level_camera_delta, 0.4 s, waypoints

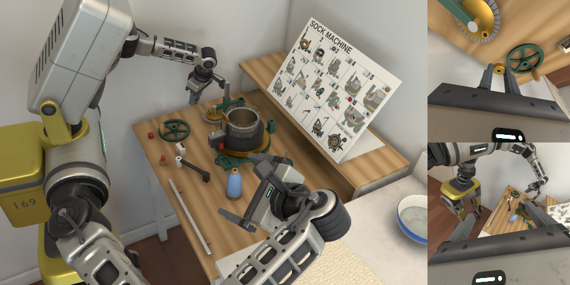R 49 592 497, -55 48 68, 48 -49 73, 110. L -77 953 1226, -26 96 12, -55 -4 -84, 24. Base. Camera 1061, 0 69 72, 100 0 0

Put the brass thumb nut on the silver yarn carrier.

R500500500 L526415435492548504477 B500500500
